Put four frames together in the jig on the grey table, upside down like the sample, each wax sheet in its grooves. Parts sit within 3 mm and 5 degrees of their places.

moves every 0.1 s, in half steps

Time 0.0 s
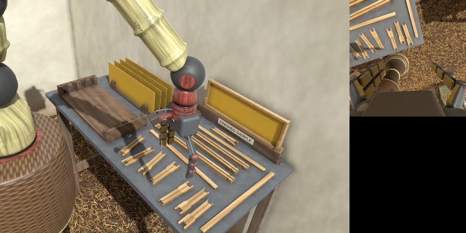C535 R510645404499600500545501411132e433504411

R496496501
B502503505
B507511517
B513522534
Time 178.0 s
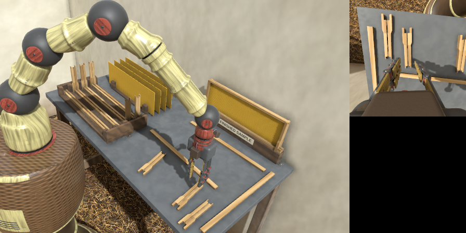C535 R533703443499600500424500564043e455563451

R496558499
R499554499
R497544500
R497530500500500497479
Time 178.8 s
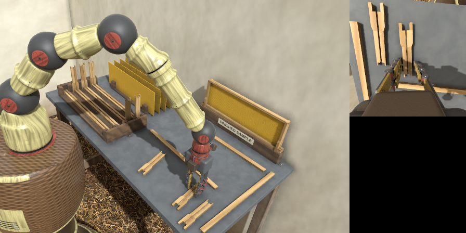C535 R533717443500600500424500565034e461571451

R499496499500500500480
hold
hold
hold
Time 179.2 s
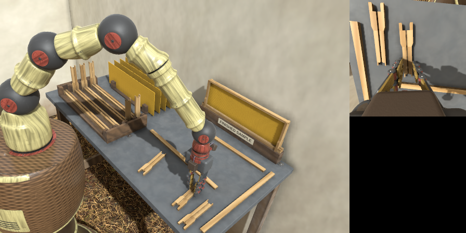C535 R533717443500600500424500565026e461571451

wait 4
R496496499
hold
hold
hold
R499472499
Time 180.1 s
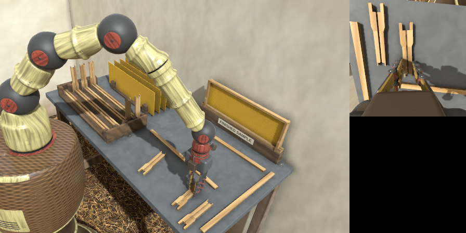C535 R533717443500600500424500565026e461571451

R496442501501496499500
R486410508506484497500
R473398518509468494500
R460406528513452493500
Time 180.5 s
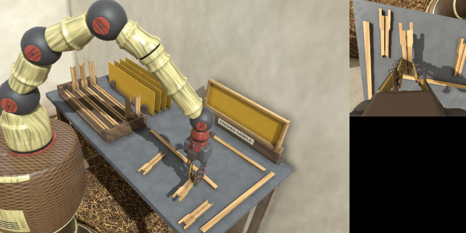C535 R530701445503600503417500555026e451559452

R451428536518442493500
R450450537523438495500
R451464539523436497500
R450474540523436500500
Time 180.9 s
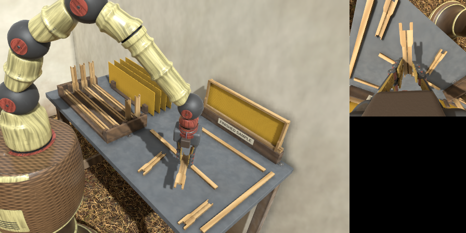C535 R520689453503598519401500514026e441550451

R449478539524436502500
R446480539524436505500
R446484539523436506500
R447486540523434509500
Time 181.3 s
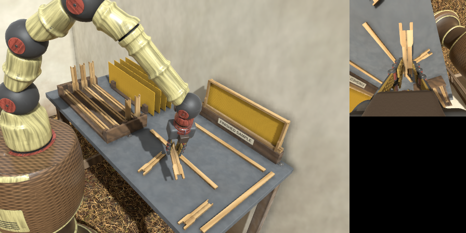C535 R509685462488594533405500468026e439550451

R446486539520434512500
R447486537520436514500
R446486539518436516500
R446486536515436519500
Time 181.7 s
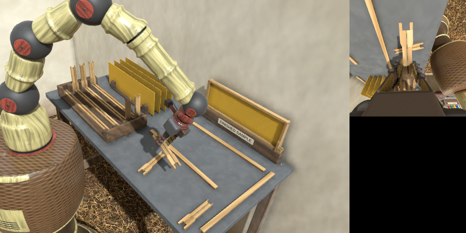C535 R498683470463587534431500428026e444553454

R446486536512436519500
R446486536511436520500
R446486536510436521500
R447486535505436523500
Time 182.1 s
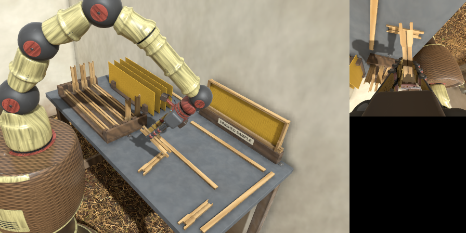C535 R487680478439577518472500404026e449557463

R447484535503436523500
R446484533500436523500
R447484532500438523500
R447486532497438523500
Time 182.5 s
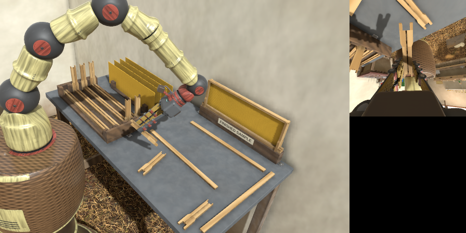C535 R476677486426566485520500402026e451560478

R450486532493438521500
R451484533490438518500
R450484535488438520500
R450484532487438518500
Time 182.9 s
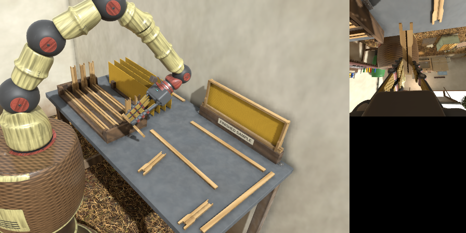C535 R466674493433552447562500422026e446562496

R450486532484438515500
R450484532481438512500
R453484532481438510500
R454484533481438510500
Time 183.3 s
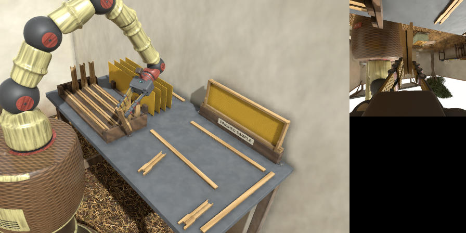C535 R456672501462538415591500459026e433563514

R453484535480438508500
R453484535479438504500
R453484535479438501500
R454486536479440498500
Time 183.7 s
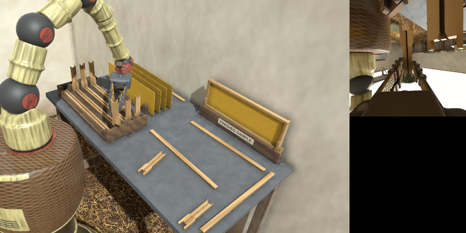C535 R446669509506522403600501506026e414563528

R458490535482444496500
R474494519489464497500
hold
hold
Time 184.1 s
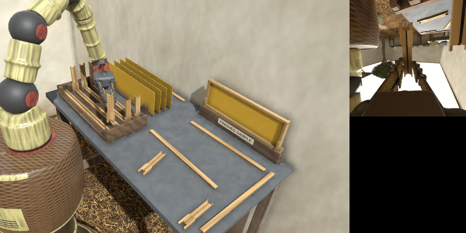C535 R440667514533513407594501534026e401564534

hold
hold
hold
R479504515493474496500
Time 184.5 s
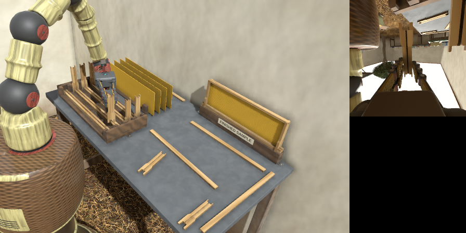C535 R441668514532513406595501533026e402564534

R460514531483448491500
R454538533482442490500
R463558528489456491500
R483560514494476494500
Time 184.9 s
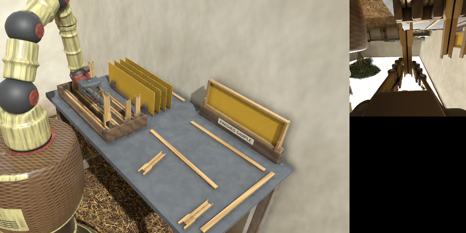C535 R432675520564500423577500564026e385574544

R500548503
R507526496
R503506494501500501500
hold
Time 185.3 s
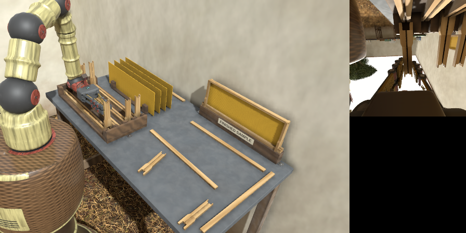C535 R433682521567499426574500567026e383580548

hold
R501498499
hold
R504498499
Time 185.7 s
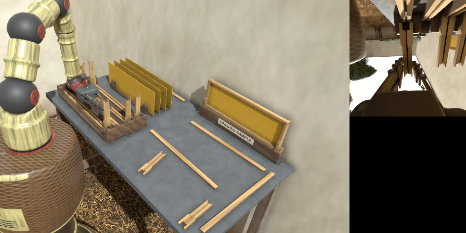C535 R432682521567499426574500567026e383580548

R506498497
R506500497
hold
hold
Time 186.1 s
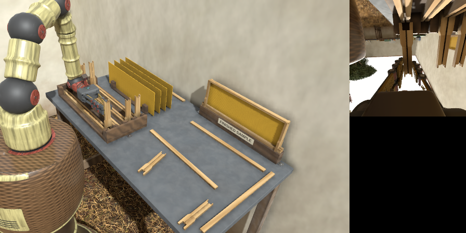C535 R433683521567499426574500567026e384581548

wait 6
R503498497
R504500493
R506502492
R506504492
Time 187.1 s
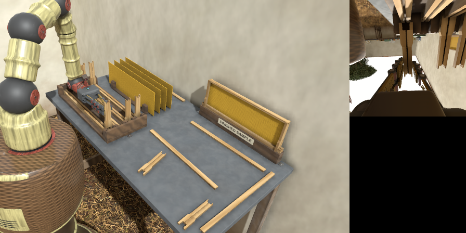C535 R433683520567499426574500567026e384581548

R504504493
R503506494
R503508497
R503508497
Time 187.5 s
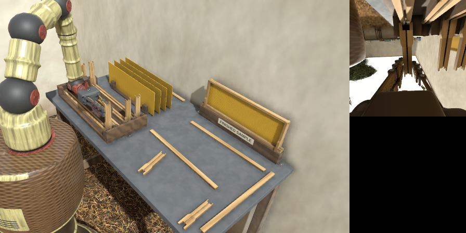C535 R434685519567499426574500567026e385582549

R501508499
R501508499
R500508497
R500506497
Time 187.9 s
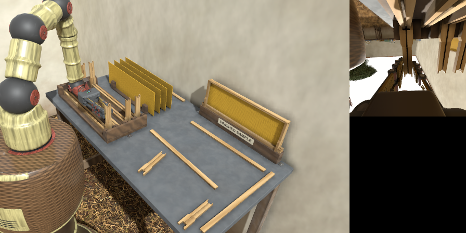C535 R434687520567499426574500567026e385585550

R501506499
R501508499
R500506497
hold
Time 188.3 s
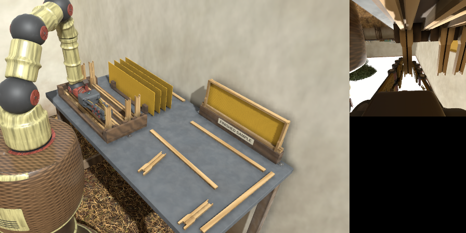C535 R434689520567499426574500567026e385586551

hold
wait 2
R501498499500500503514
hold
hold
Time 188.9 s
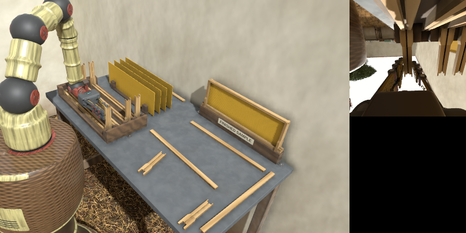C535 R434689520567499426574501567026e385586551

hold
hold
hold
hold
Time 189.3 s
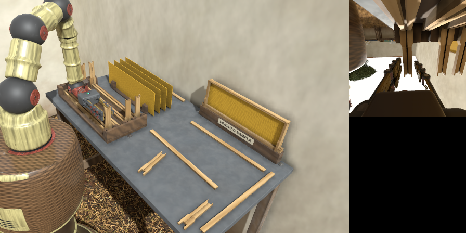C535 R434689520567500426574501567040e385586551

hold
hold
hold
R501498496
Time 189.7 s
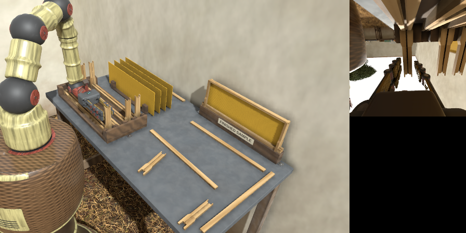C535 R434689520567500426574501567040e385586551

hold
hold
hold
R486482514
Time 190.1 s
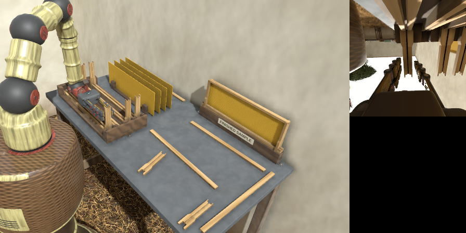C535 R433689520567500426574501567040e385586551

R471464531
R458440543
R460422542501504499500
R487406513506518503500
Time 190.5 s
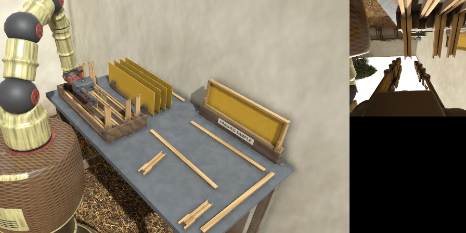C535 R425675529566501424576500566040e378577547

R522404476510534507503
R549430453514550509500
R555464444517562509500
R555486444518566507500
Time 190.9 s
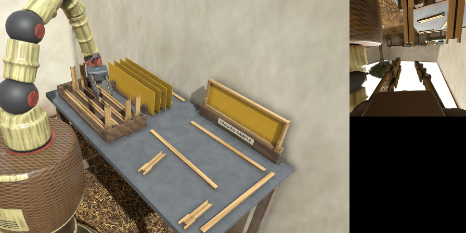C535 R434663519531514406595500532043e394563535

R552496447518564504500
R550502446520562503500
R549506444521562499500
R550510446521564496500
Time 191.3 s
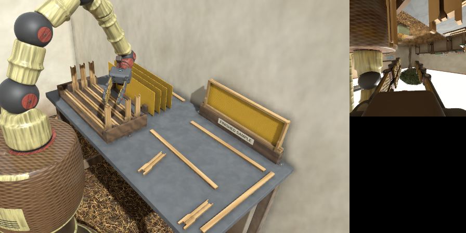C535 R445665508485529405599500484043e416560524

R552512447520564495500
R550512448520562492500
R549512450520562489500
R549512450519562488500
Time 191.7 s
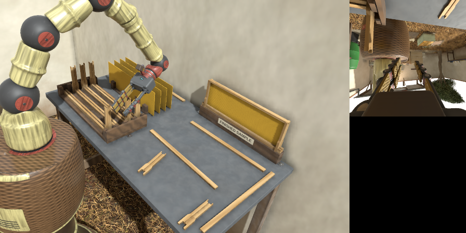C535 R457668498446544428580500440043e435559507

R549514450516562485500
R549514450514562483500
R550512451513560482500
R552510453509562480500
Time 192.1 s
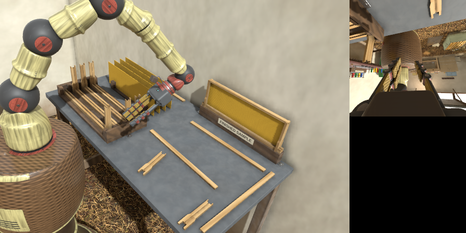C535 R468672487426557465544500410043e446559488

R552512453507562479500
R552512450505562479500
R552512450503562477500
R554512450500562477500
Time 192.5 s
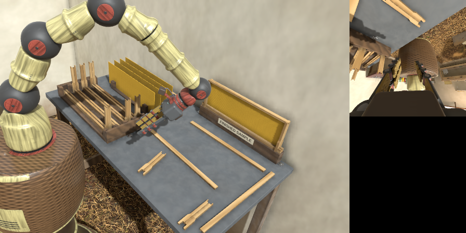C535 R480675477428570502497500400043e450558470

R554512450497562477500
R554514450495562477500
R554514450492562477500
R554512450489564480500
